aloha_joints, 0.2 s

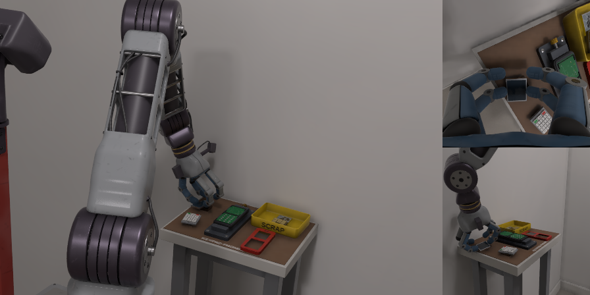R joints -21 32 108 -39 43 163, 855 97 12, 21 -38 -90, -41 -87 27, 30, tips 18 -23 130, 18 23 131, -18 24 131, -18 -24 130. Torso joints 338. Camera -424 -529 678, 85 40 -34, 45 -89 8
[-0.368, 0.567, 1.883, -0.680, 0.748, 2.845, 0.24, 0.018, -0.023, 0.130, 0.018, 0.023, 0.131, -0.018, 0.024, 0.131, -0.018, -0.024, 0.130, 0.338]

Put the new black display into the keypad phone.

[-0.368, 0.566, 1.884, -0.681, 0.747, 2.846, 0.24, 0.018, -0.023, 0.130, 0.018, 0.023, 0.130, -0.018, 0.023, 0.130, -0.018, -0.022, 0.130, 0.338]
